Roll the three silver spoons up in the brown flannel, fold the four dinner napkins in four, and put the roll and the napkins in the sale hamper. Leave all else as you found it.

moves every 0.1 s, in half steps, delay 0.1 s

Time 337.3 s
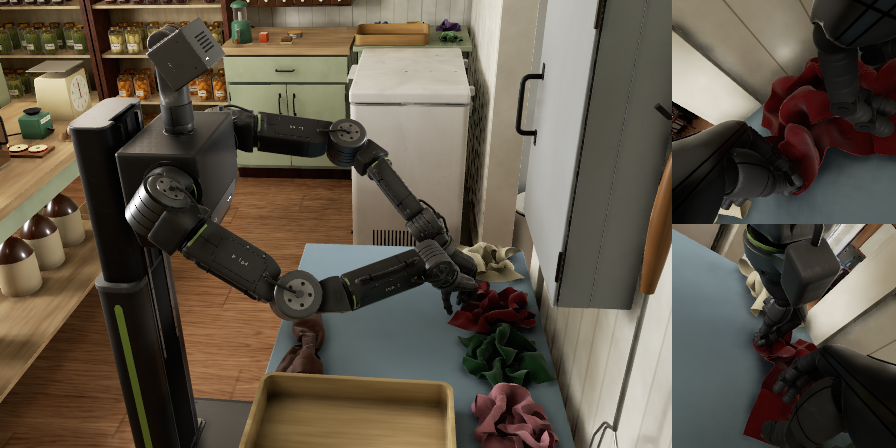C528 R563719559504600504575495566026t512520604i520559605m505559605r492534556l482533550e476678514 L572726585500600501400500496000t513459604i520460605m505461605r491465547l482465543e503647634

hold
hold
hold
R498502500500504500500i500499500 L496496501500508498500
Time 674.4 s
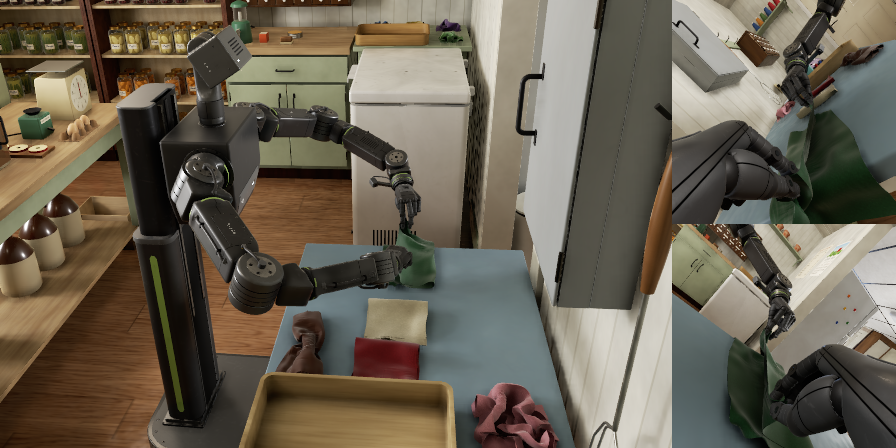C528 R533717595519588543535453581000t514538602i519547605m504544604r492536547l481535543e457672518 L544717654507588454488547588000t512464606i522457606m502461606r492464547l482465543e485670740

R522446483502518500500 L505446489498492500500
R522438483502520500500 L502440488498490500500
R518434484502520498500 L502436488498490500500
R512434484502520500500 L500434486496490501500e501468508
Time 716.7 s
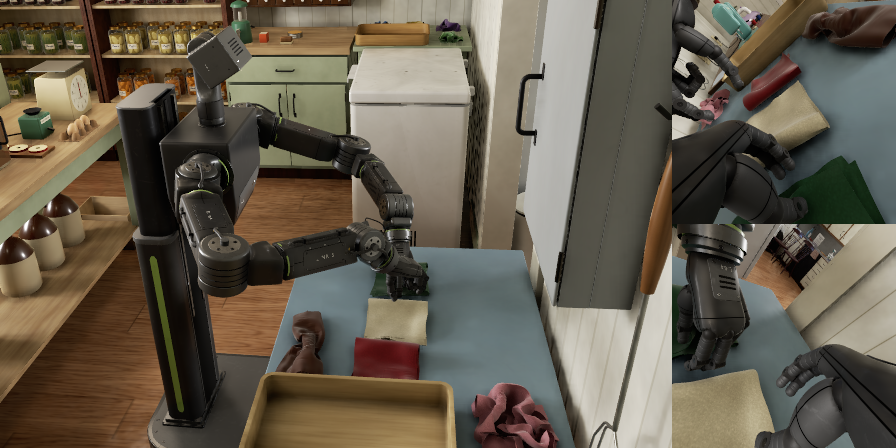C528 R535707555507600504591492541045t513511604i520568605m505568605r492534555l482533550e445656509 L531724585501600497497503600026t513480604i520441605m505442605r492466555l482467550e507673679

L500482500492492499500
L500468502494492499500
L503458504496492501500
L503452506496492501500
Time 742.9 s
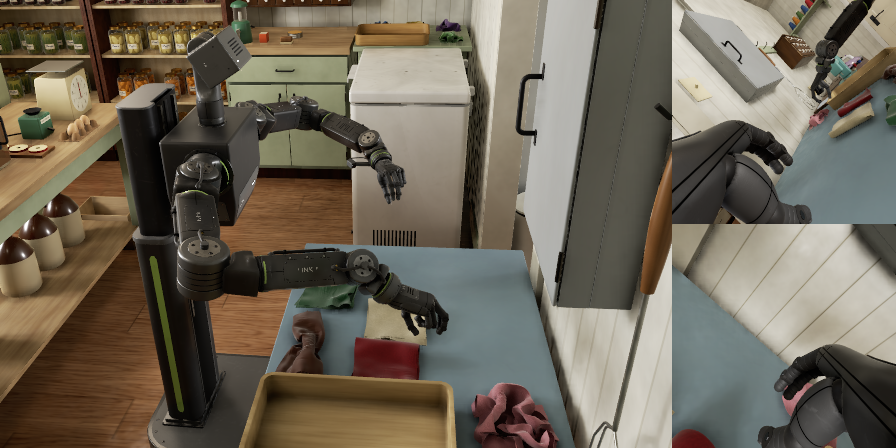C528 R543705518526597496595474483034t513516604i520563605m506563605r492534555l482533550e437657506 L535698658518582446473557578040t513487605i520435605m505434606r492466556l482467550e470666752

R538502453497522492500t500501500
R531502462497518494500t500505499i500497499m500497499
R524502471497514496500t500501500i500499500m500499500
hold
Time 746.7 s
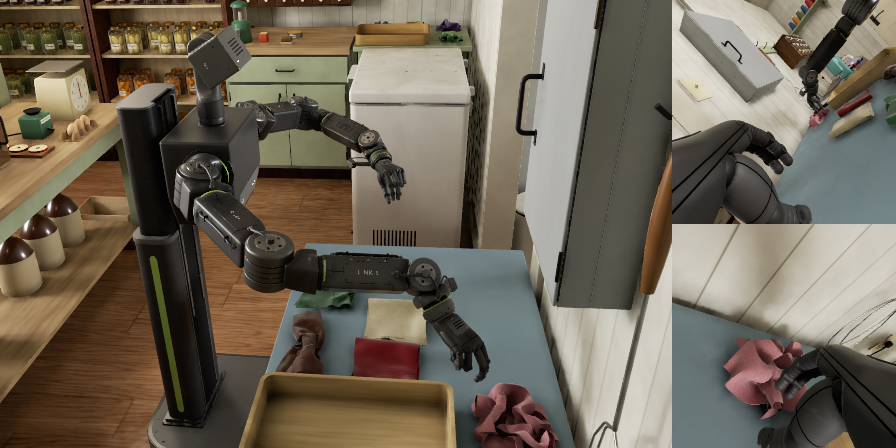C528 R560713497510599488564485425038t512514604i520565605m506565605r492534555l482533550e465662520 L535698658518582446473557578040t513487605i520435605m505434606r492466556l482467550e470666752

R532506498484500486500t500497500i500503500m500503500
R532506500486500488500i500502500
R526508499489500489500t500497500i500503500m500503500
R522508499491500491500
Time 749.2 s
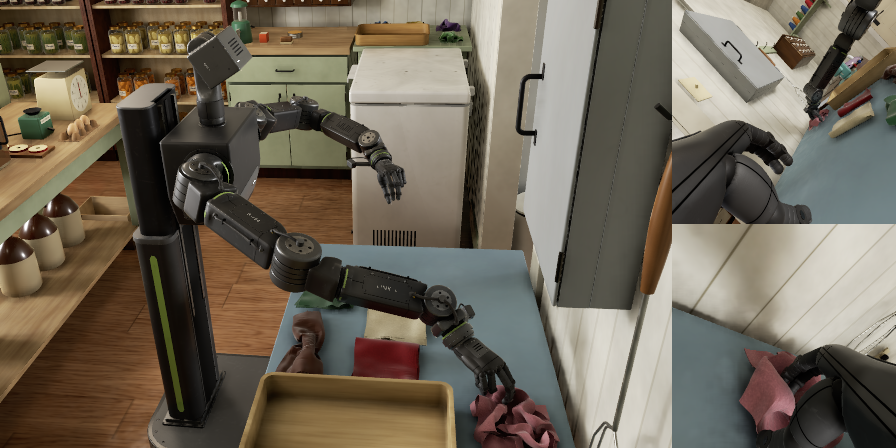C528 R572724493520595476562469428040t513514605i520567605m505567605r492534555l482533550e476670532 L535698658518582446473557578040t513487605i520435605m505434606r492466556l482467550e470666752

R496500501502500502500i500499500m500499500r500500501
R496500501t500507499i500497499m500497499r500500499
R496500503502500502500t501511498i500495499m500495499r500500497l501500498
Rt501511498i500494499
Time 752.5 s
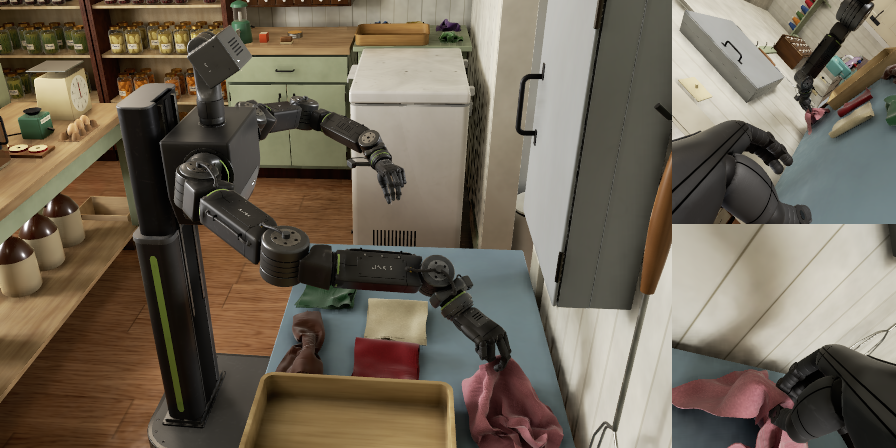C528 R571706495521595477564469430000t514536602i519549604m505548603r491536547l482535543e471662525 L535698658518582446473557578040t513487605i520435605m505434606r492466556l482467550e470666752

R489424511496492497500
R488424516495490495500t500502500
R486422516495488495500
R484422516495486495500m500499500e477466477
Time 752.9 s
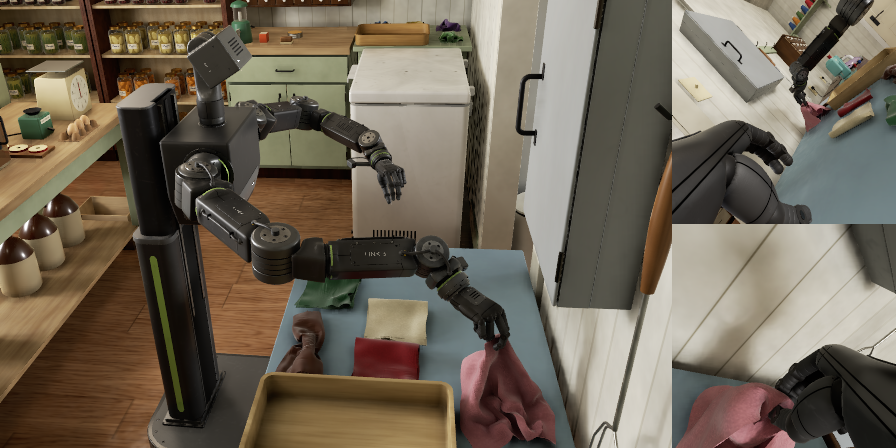C528 R570695497524594476567466434000t514535602i519548605m505548603r491536547l482535543e468658521 L535698658518582446473557578040t513487605i520435605m505434606r492466556l482467550e470666752

R484422516495486495500t500503499i500498499e475468479
R482422518495486495500m500498500
R483424520495486495500
R481426521495486495500
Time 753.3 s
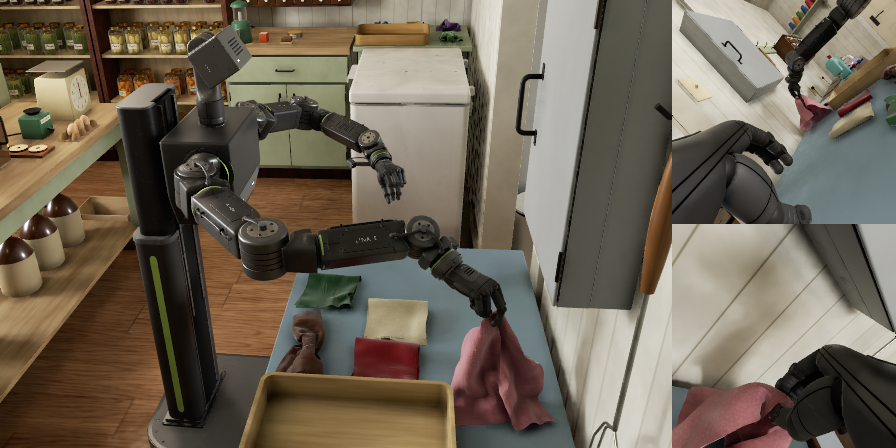C528 R568683500529593475570462440000t514536602i520548604m505547604r491536547l482535543e463654518 L535698658518582446473557578040t513487605i520435605m505434606r492466556l482467550e470666752

R481426523495486495500
R479430525497486494500
R479428527497484496500
R478430529497484496500
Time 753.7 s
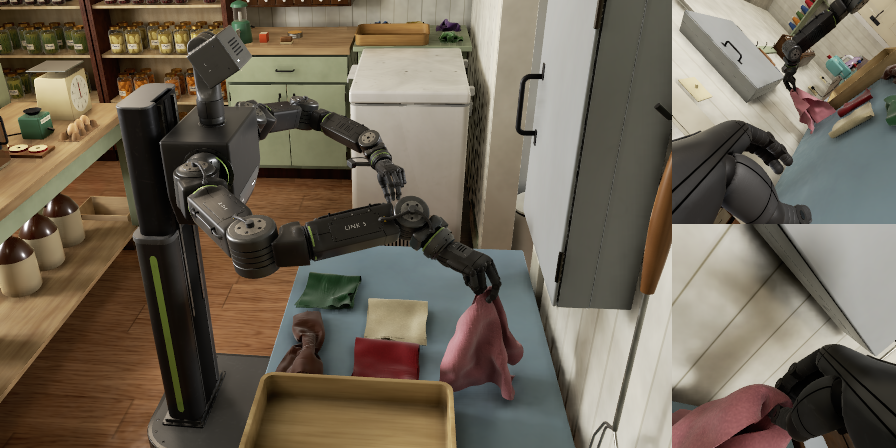C528 R566672503533591476573459446000t514536602i520548604m505547604r491536547l482535543e459651515 L535698658518582446473557578040t513487605i520435605m505434606r492466556l482467550e470666752

R474430532497484496500
R472428536499484494500
R471430540499484494500
R469432542499484494500
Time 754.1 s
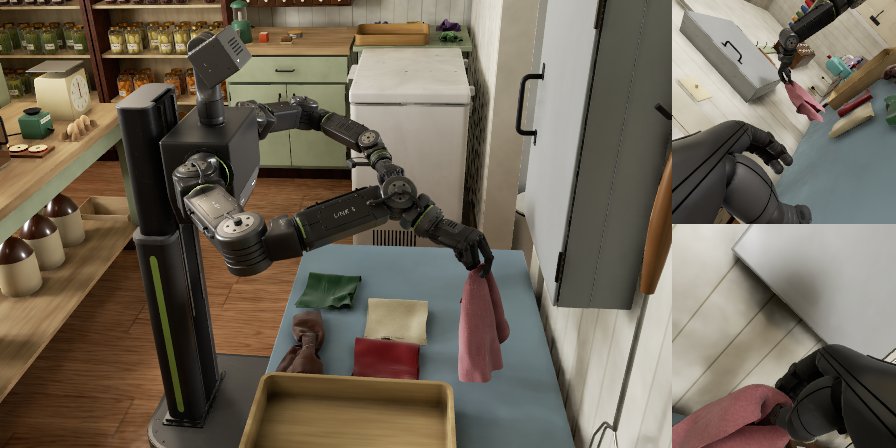C528 R562662508537590477577457453000t514536602i520548604m505547604r491536547l482535543e455648513 L535698658518582446473557578040t513487605i520435605m505434606r492466556l482467550e470666752

R470434546497482496500e477480491
R468442549497482496500e481480492
R470446550497482496500
R471454552498482498500
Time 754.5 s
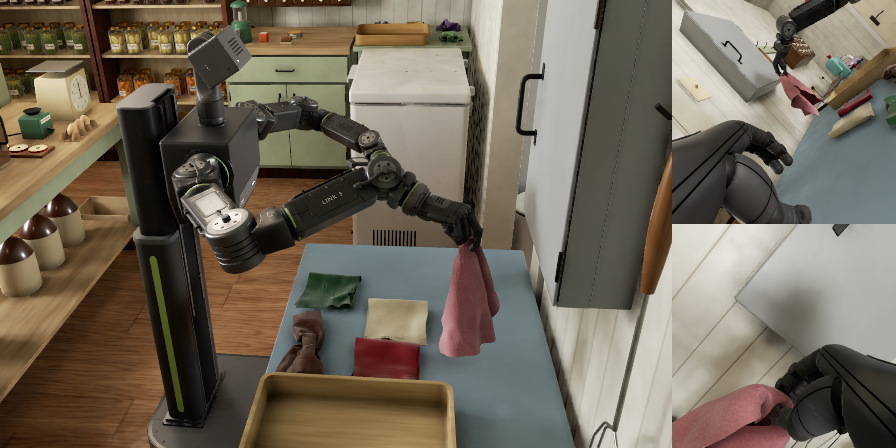C528 R558652515541589480580454460000t514536602i520548604m505547604r491536547l482535543e452645511 L535698658518582446473557578040t513487605i520435605m505434606r492466556l482467550e470666752

R473462554498484498500
R476470560498484498500
R478476561500484500500
R484484548500488500500
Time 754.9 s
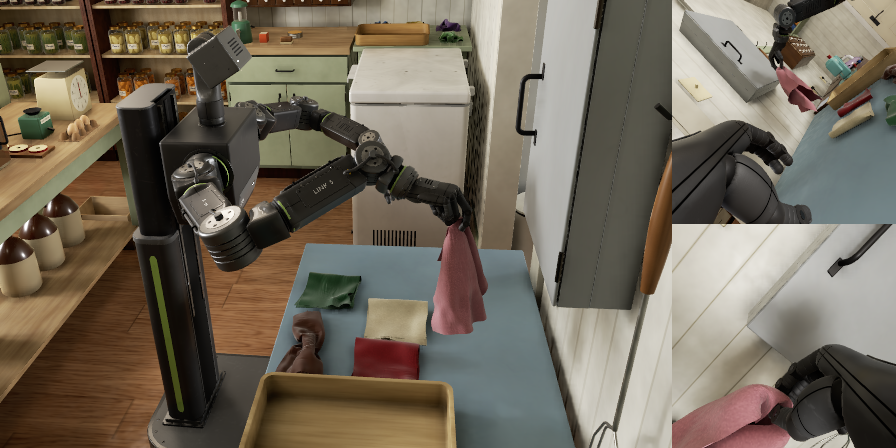C528 R554647523544588482582453468000t514536602i520548604m505547604r491536547l482535543e449644511 L535698658518582446473557578040t513487605i520435605m505434606r492466556l482467550e470666752

hold
hold
hold
hold
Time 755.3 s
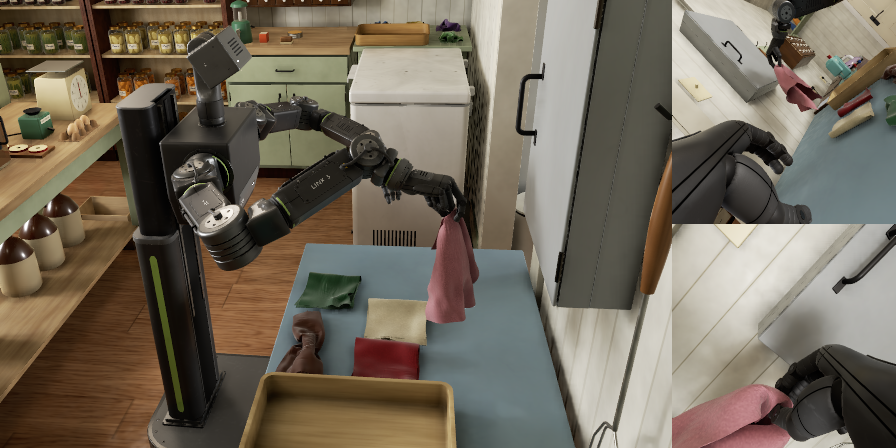C528 R553645528544588484583453471000t514536602i520548604m505547604r491536547l482535543e449643511 L535698658518582446473557578040t513487605i520435605m505434606r492466556l482467550e470666752

hold
R493494525500494500500
R489490552500490500500
R486486578500484500500
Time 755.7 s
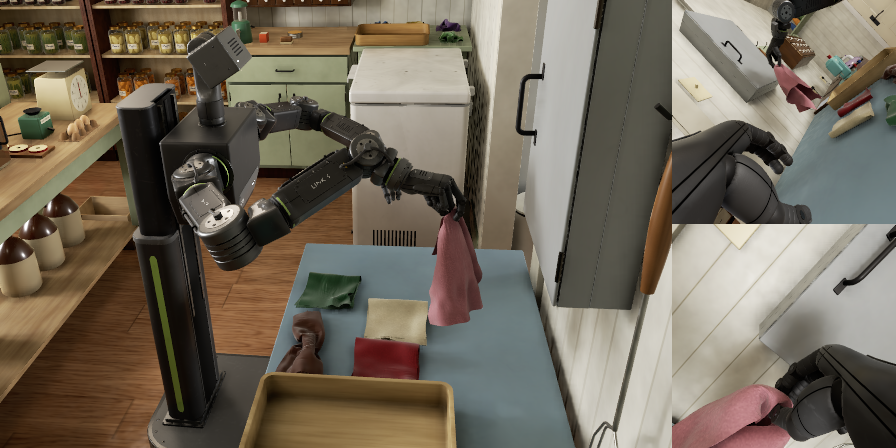C528 R553645529545588485584453472000t514536602i520548604m505547604r491536547l482535543e449643511 L535698658518582446473557578040t513487605i520435605m505434606r492466556l482467550e470666752

R486484591500484500500e519488510
R486484597500482500500e524484513
R487486599500482500500
R489490600502482500500
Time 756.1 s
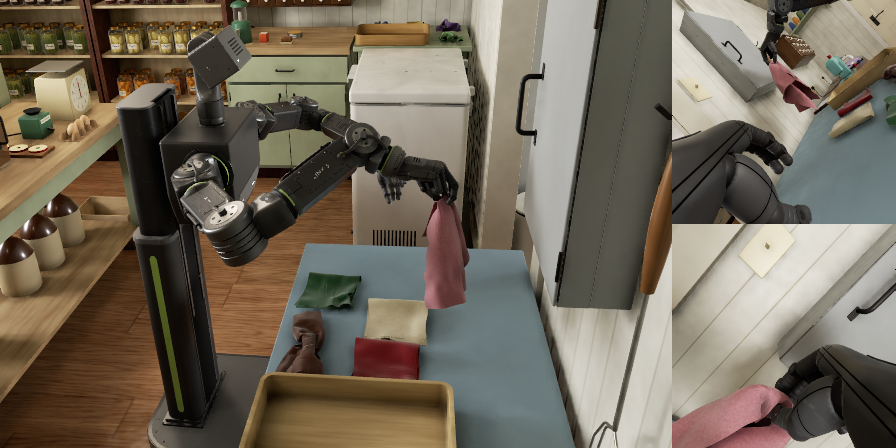C528 R551643543546588488586453479000t514536602i520548604m505547604r491536547l482535543e452642512 L535698658518582446473557578040t513487605i520435605m505434606r492466556l482467550e470666752

R489490600502484500500
R487494599502484500500
R486496595500484500500
R484498593500484500500
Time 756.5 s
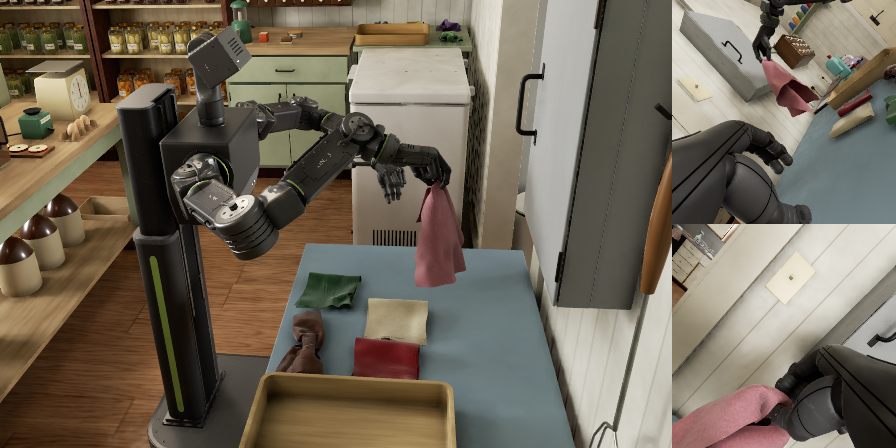C528 R550642558547588493587453487000t514536602i520548604m505547604r491536547l482535543e456640514 L535698658518582446473557578040t513487605i520435605m505434606r492466556l482467550e470666752

R484498591500484500500e533488522
R482498591500484500500e527472523
R480500595500484500500e525462525
R480500597500484500500e526458527
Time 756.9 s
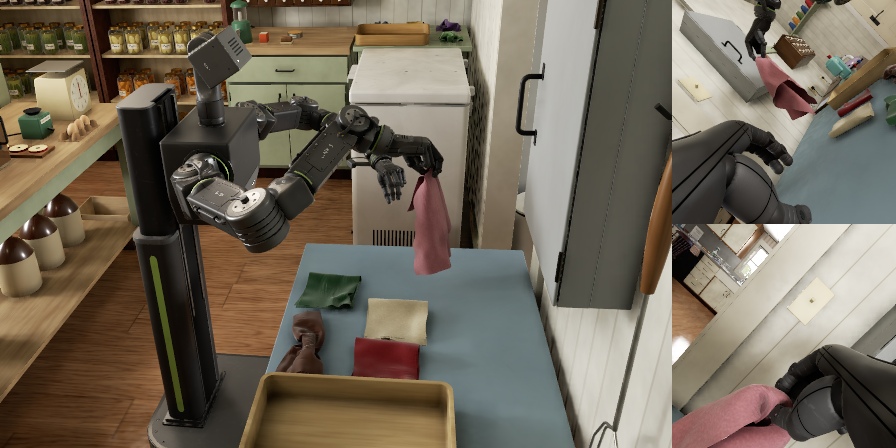C528 R548641572547588497588453494000t514536602i520548604m505547604r491536547l482535543e461638517 L535698658518582446473557578040t513487605i520435605m505434606r492466556l482467550e470666752

R478502598500484500500e528460531
R478502598500484500500e531462534
R478502596500484500500e529458537
R480502593502484500500e529462539
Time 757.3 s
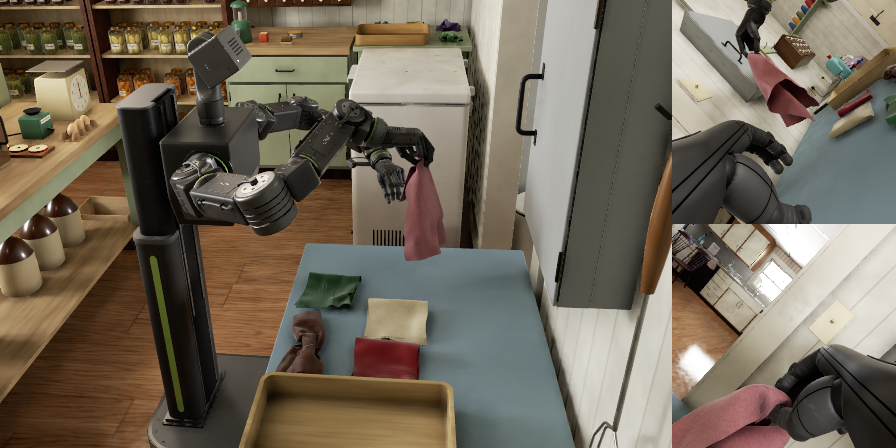C528 R545642587547588500588453501000t514536602i520548604m505547604r491536547l482535543e465632522 L535698659518582446473557578040t513487605i520435605m505434606r492466556l482467550e470666752

R481500589502484500500
R481502583502486502500
R482502575500486502500e527476537
R484502565500488500500e519470534
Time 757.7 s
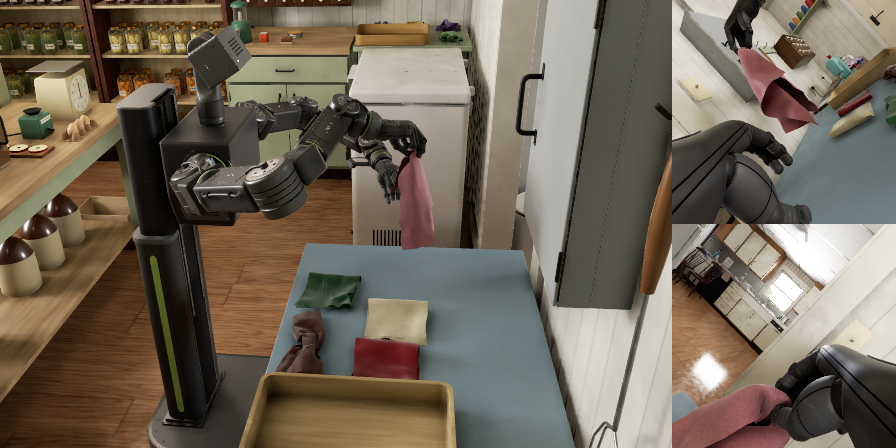C528 R542642601547588504588453508000t514536602i520548604m505547604r491536547l482535543e470627527 L535698659518582446473557578040t513487605i520435605m505434606r492466556l482467550e470666752

R487500554500490500500e514472528
R489500540e511480523
R492498529
R494500515500498500500
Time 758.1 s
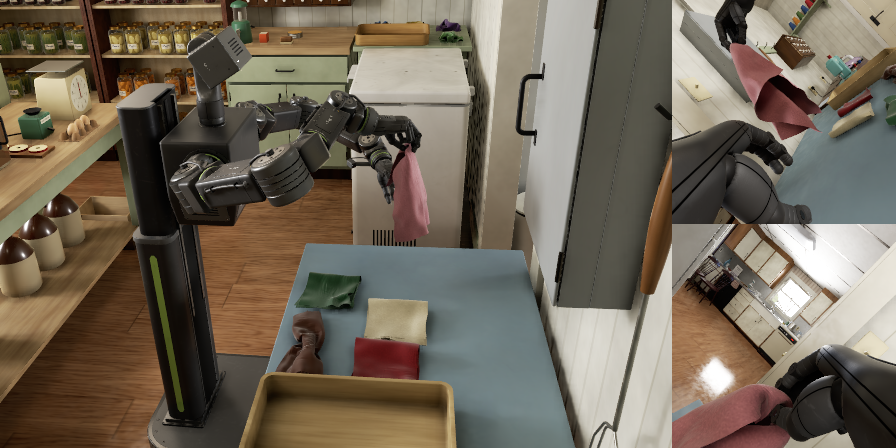C528 R541642610546588507587453512000t514536602i520548604m505547604r491536547l482535543e472623532 L535698659518582446473557578040t513487605i520435605m505434606r492466556l482467550e470666752

R495500507500498500500
hold
hold
R498498498
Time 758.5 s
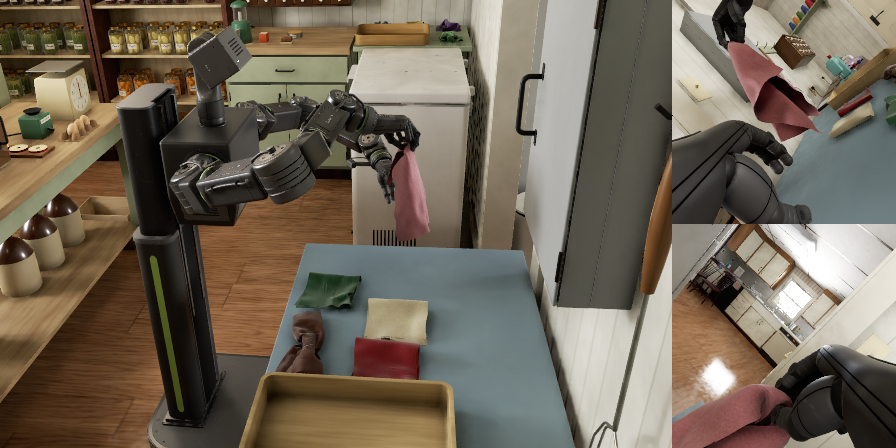C528 R540643611546588507587453513000t514536602i520548604m505547604r491536547l482535543e473622533 L535698659518582446473557578040t513487605i520435605m505434606r492466556l482467550e470666752

hold
hold
hold
hold
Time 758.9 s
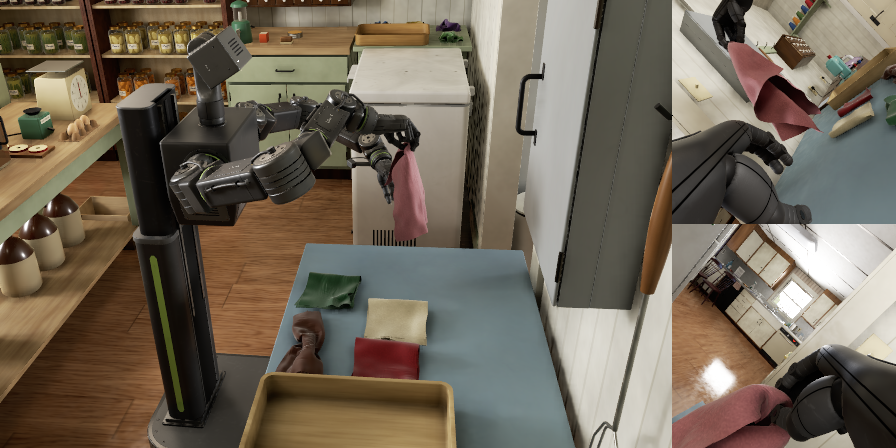C528 R540643611546588507587453513000t514536602i520548604m505547604r491536547l482535543e473622533 L535698659518582446473557578040t513487605i520435605m505434606r492466556l482467550e470666752

hold
hold
hold
hold
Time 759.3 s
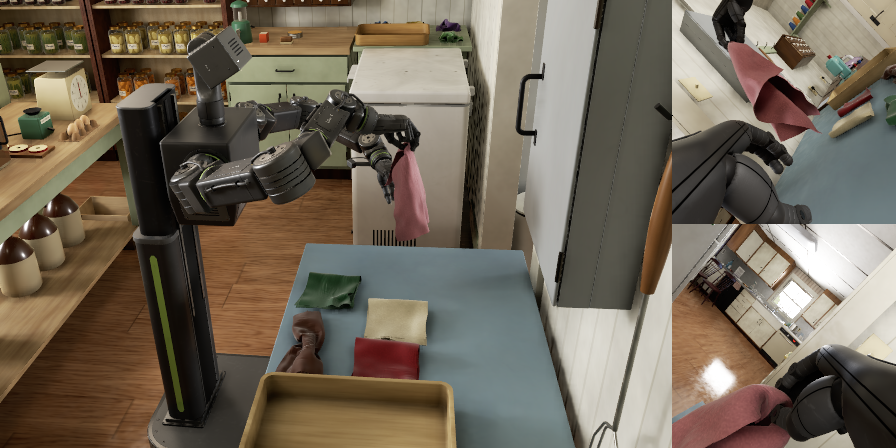C528 R540643611546588507587453513000t514536602i520548604m505547604r491536547l482535543e473622533 L535698659518582446473557578040t513487605i520435605m505434606r492466556l482467550e470666752

hold
hold
hold
hold
hold
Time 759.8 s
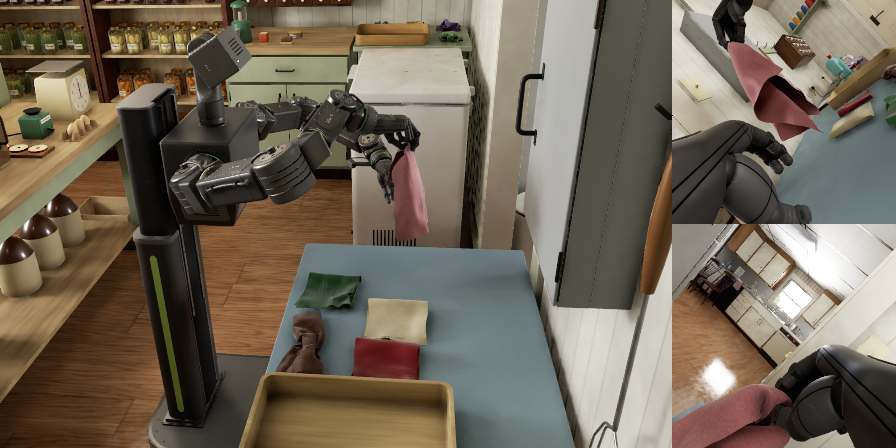C528 R540643611546588507587453513000t514536602i520548604m505547604r491536547l482535543e473622533 L535698659518582446473557578040t513487605i520435605m505434606r492466556l482467550e470666752

hold
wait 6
R498494500 L500498500495500505500
R498490502 L500496500491500509500
R499484506 L502496500484498514500
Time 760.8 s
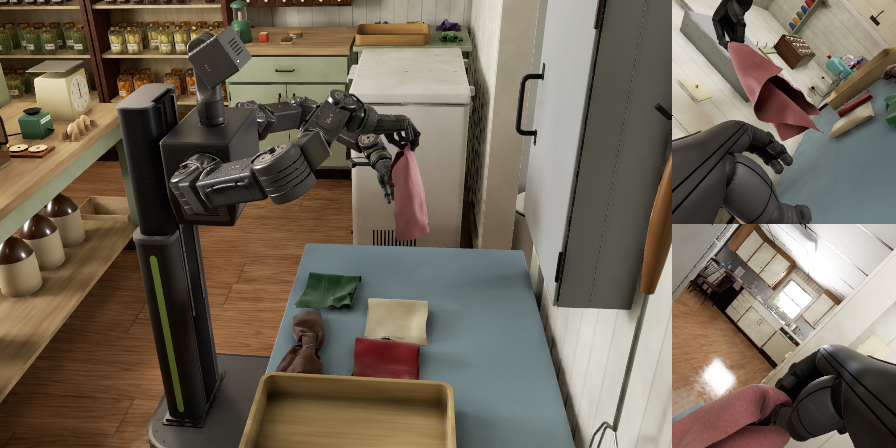C528 R540643611546588507587453513000t514536602i520548604m505547604r491536547l482535543e473622533 L535698659518582445473557577040t513487605i520435605m505434606r492466556l482467550e470666752

R499480510 L502496500480498517500
R500476512 L502496498476498519500
R500474514 L504496497475498521500e499534490
R500472514e504482516 L504496497473498526500
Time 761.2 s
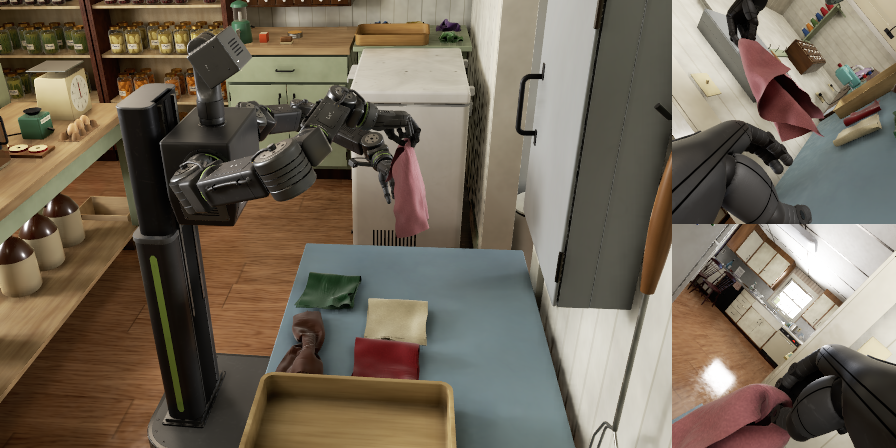C528 R541640612546588507588453513000t514536602i520548604m505547604r491536547l482535543e474621535 L535697658512578438468562572040t513487605i520435605m505434606r492466556l482467550e470669751

R500472516e500474518 L504496497469498528500e494552485
R502470516e500474518 L504496497468498530500
R500470516e501476520 L504496497466498531500e491564479
R500468516e501476520 L506496497464498531500
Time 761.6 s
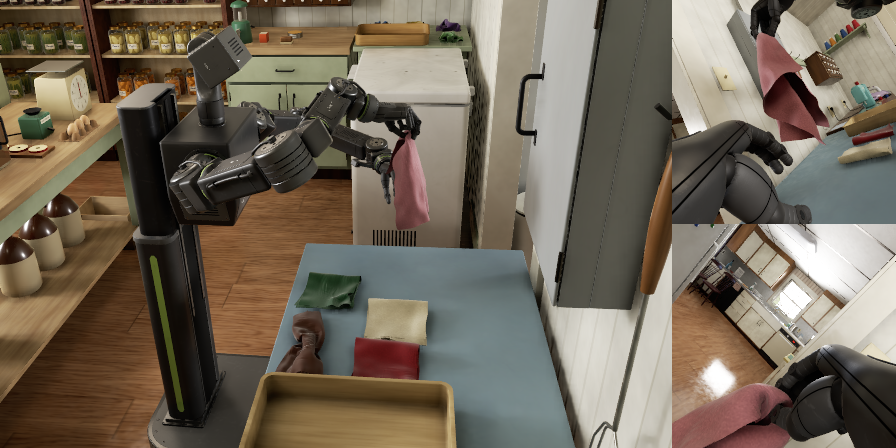C528 R541636615546588507587453513000t514536602i520548604m505547604r491536547l482535543e474617537 L536697658502568427458567561040t513487605i520435605m505434606r492466556l482467550e469675750

R500470516e499472520 L506498497462496533500e488566473
R500468516e497470521 L506496497462496533500e486566472
R502470516e495470523 L503498496462496535500t500499500m500501500
R502470516e497474521 L503498496462496533500e483568466
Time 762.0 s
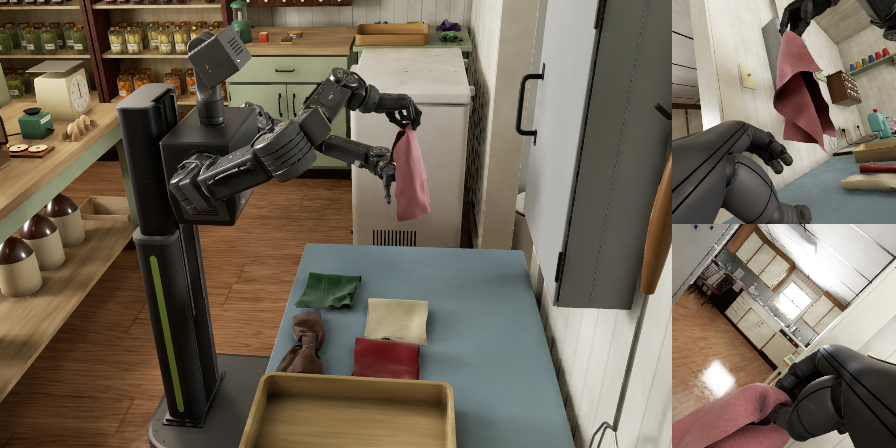C528 R542632618546588507588453513000t514536602i520548604m505547604r491536547l482535543e474613540 L536696657492553415446569548040t513487605i520435605m505434606r492466556l482467550e467684746

R502470516 L503498494462498533500
R500472514 L503498494462498533500e480568458
R500474514 L503498494462498533500
R500476512 L501498492462496533500e478564454
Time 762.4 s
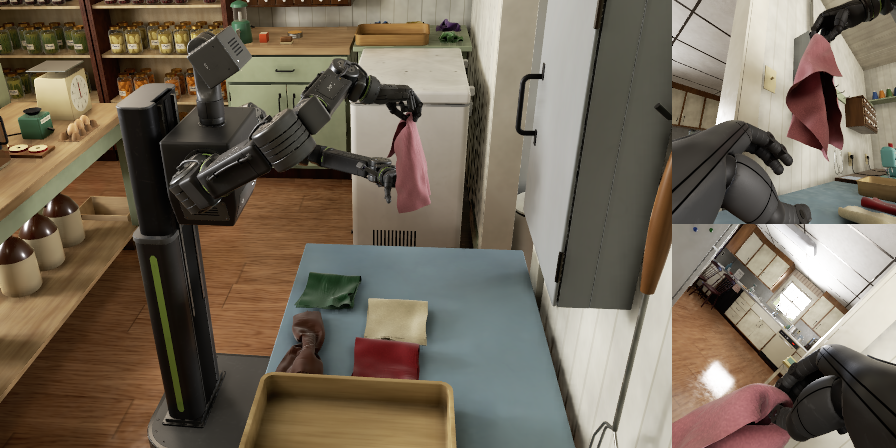C528 R542627620546588507588453513000t514536602i520548604m505547604r491536547l482535543e473610544 L537695656486533407433566533039t513486605i520435605m505435606r492466556l482467550e465694741

R499478510 L501498492464496533500i500501500e476562455
R499482508 L501498492466498531500e476560453
R499484506 L501496492468498530500e475556451
R499488504 L501496490467498528500e475552451
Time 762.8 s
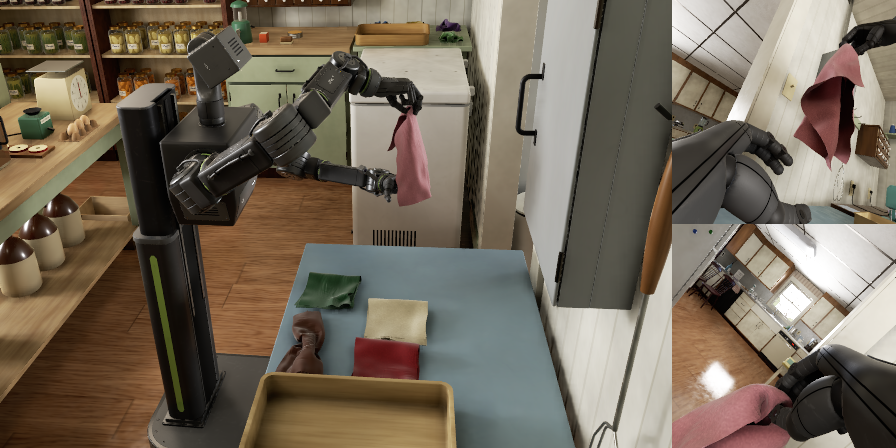C528 R543624622546588507587453513000t514536602i520548604m505547604r491536547l482535543e474608546 L538694655484512402421558520038t513486605i520435605m505435606r492466556l482467550e461703735

R499492504 L498496488469498528500e475548449
L498498486469498528500e473548447
R498496500 L498498484467498528500e473546445
L497498480467496528500e472546441
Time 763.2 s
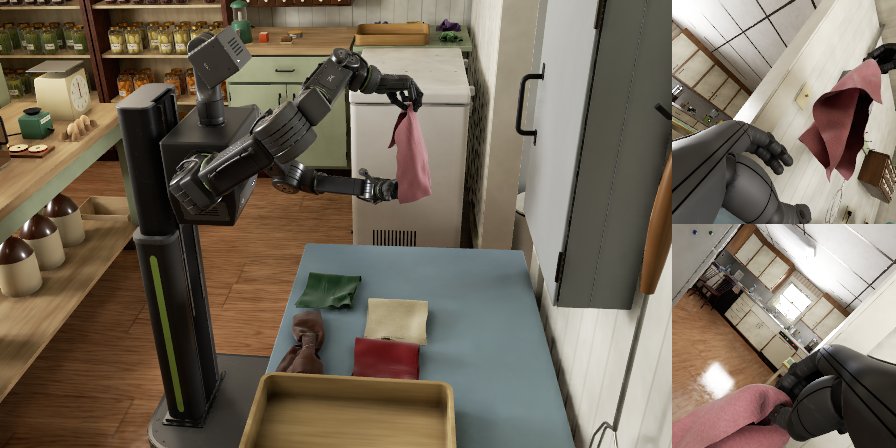C528 R543623623546588507587453513000t514536602i520548604m505547604r491536547l482535543e474607547 L538693653484493402413548511038t513486605i520436605m505435606r492466556l482467550e458711727

L497496478467496528500e470544439
L497496476467496528500e469542435
L495496476467498528500e467538434
L495496476467498528500e467536432
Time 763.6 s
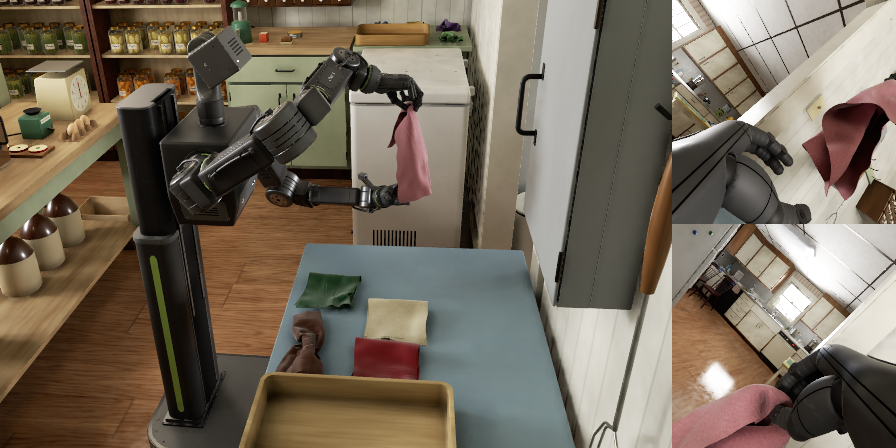C528 R543623623546588507587453513000t514536602i520548604m505547604r491536547l482535543e474607547 L538692651488474404407536502038t513486605i520436605m505435606r492466556l482467550e453717719

L495496476467498528500t500499500m500501500e467532432
L495496476469498528500e469530431
L495496476471498526500e469526433
L495496476473498524500e471522433
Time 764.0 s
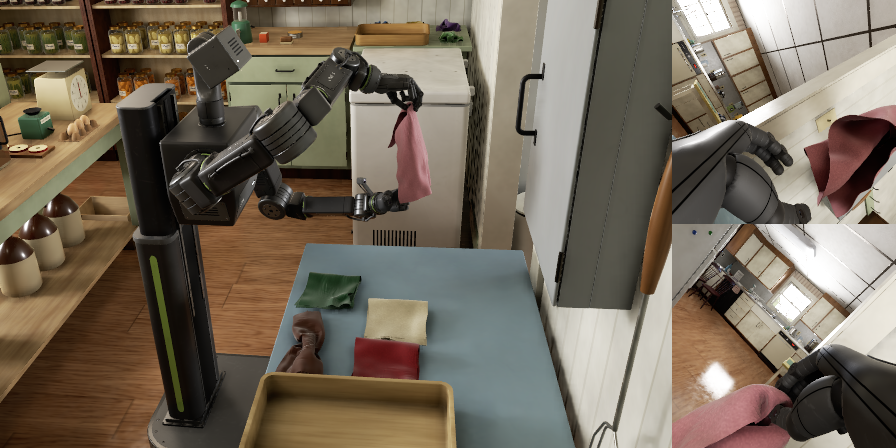C528 R543623623546588507587453513000t514536602i520548604m505547604r491536547l482535543e474607547 L538691647494457410402521496037t513486605i520436605m505436606r492466556l482467550e448723709

L495496478475498521500i500501500e472518437
L495496480478498519500e477512447
L496496482480498517500
L496498486484498514500
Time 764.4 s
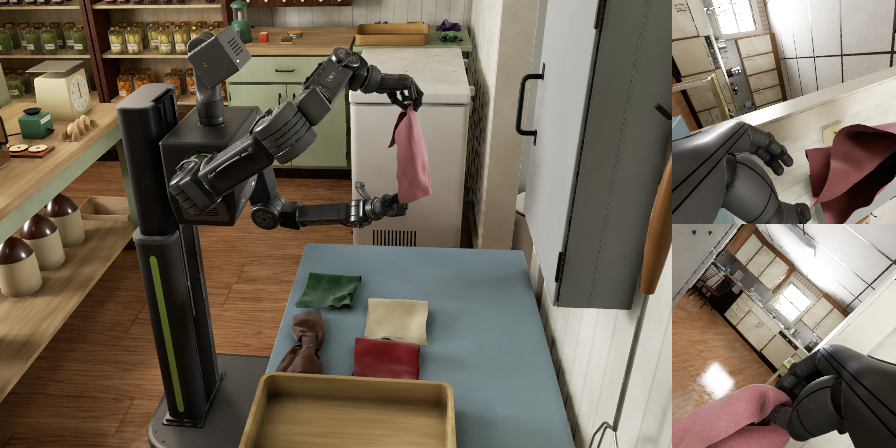C528 R543622623546588507587453513000t514536602i520548604m505547604r491536547l482535543e474607547 L538690644501445417401508493037t513485605i520436605m505436605r492466556l482467550e443726699

L496498488487500512500
L497498492493500507500
hold
hold
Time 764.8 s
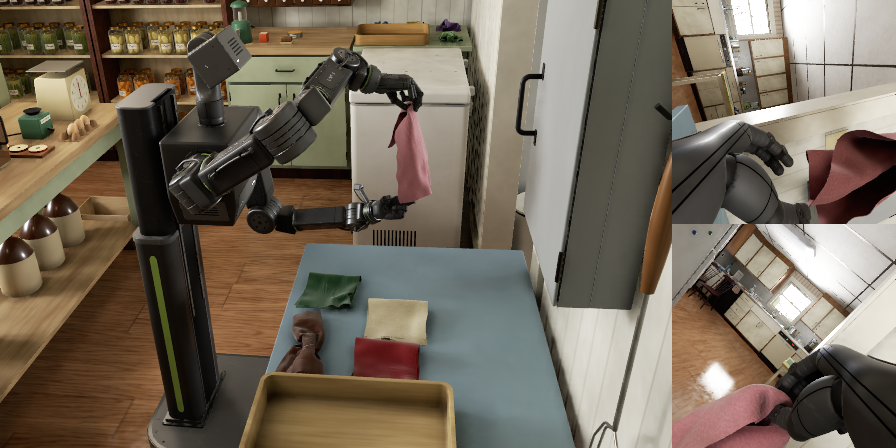C528 R543623623546588507587453513000t514536602i520548604m505547604r491536547l482535543e474607547 L537690642506439421400501492036t513485605i520436605m505436605r492466556l482467550e441726695

hold
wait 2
L497496494502494500500
L496492488502488500500
L494488483504482501500
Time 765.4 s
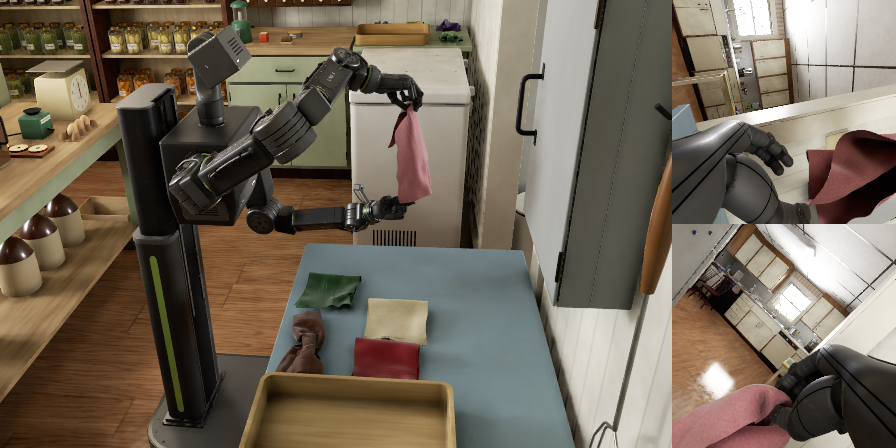C528 R543623623546588507587453513000t514536602i520548604m505547604r491536547l482535543e474607547 L538689642507439421400500491036t513485605i520436605m505436605r492466556l482467550e441726695

L493486477504478501500
L492484473506476501500
L494482471506476501500
L494482472506480501500
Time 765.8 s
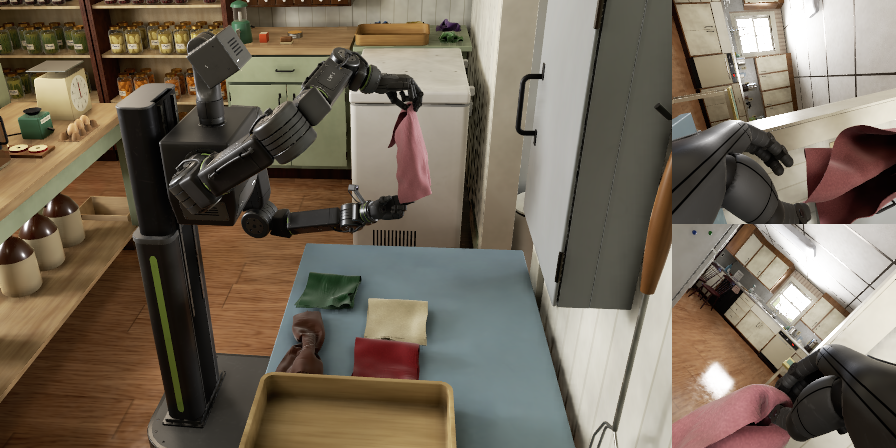C528 R543622623546588507587453513000t514536602i520548604m505547604r491536547l482535543e474607547 L537688638516441421402500480036t513485605i520436605m505436605r492466556l482467550e438727690

L497482474504484501500t500499500m500501500
L497482474i500501500
L499482476i500501500
L501482476t500495499i500503499m500503499r500500499l500500499
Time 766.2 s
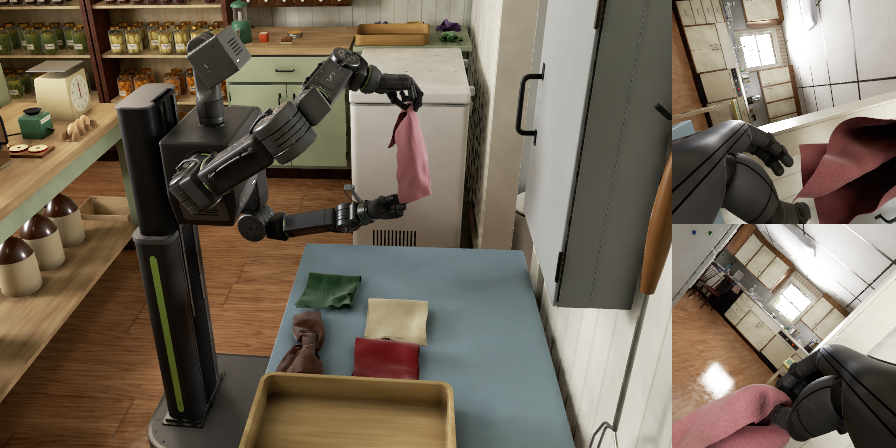C528 R543623623546588507587453513000t514536602i520548604m505547604r491536547l482535543e474607547 L537685634523443421404500472035t513485605i520437605m505437605r492466556l482467550e436727684

L503482477t500498500i500502500m500502500r499500500l501500500
L505484479t500496500m500502500
L506484481t499500500
L504486485
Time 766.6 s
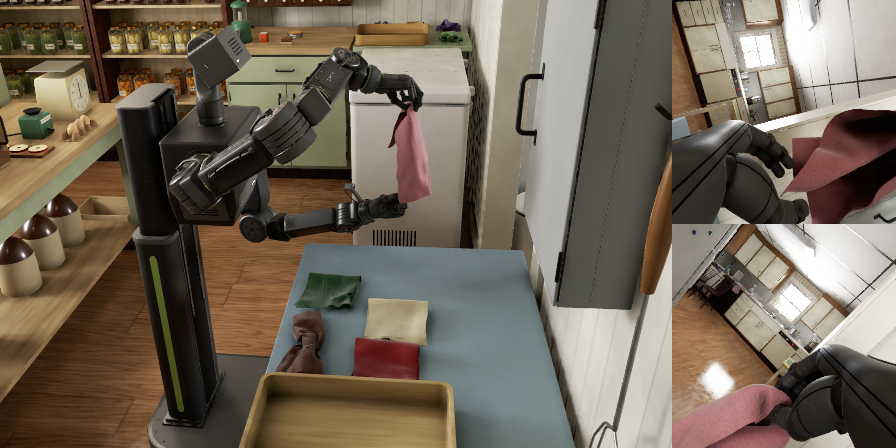C528 R543623623546588507587453513000t514536602i520548604m505547604r491536547l482535543e474607547 L538683631523443421404500472030t513481604i520439605m505439605r491466555l482467550e438727682

L502490488t500501500r501500500
hold
hold
hold
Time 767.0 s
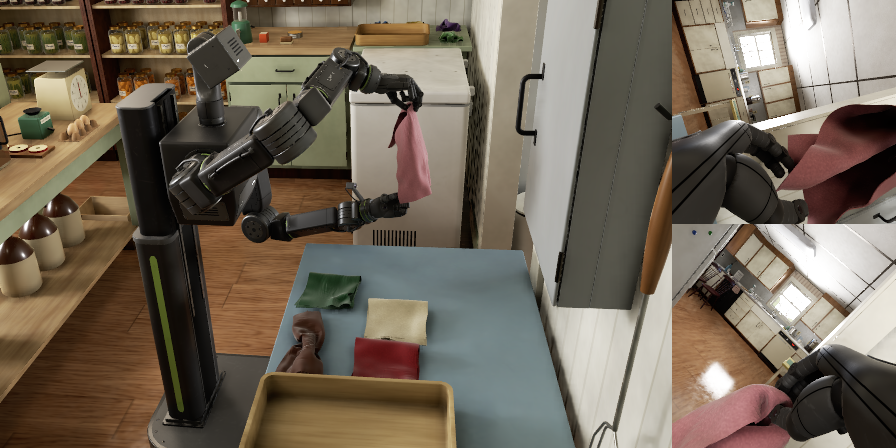C528 R543623623546588507587453513000t514536602i520548604m505547604r491536547l482535543e474607547 L538681629523443421404500472030t513482604i520439605m505439605r492466556l483467550e439727682

Lt500498500i500503500m500503500
Lt500497500i500502500m500502500
Lt500492499i500504500m500504499r499500498l500500498
Lt500499500i500501500m500501500r499500500l499500500
Lt500496499i500503499m500503499r500500499l500500499
Lt500500501i500502500m500501501r500500501l500500501
